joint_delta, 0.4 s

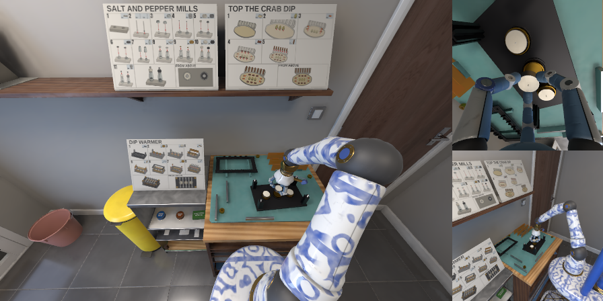R joints 42 34 30 110 -29 36 -119, 502 -142 79, 11 -4 -99, -57 81 -10, 32, tips 0 -22 146, 21 12 146, -22 13 146. Torso joints 582. Base. Camera 24 150 755, 76 -1 -65, -2 -100 0

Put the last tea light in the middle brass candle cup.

R502503494515495487502485t500513494i484490492m517490492 B500500500
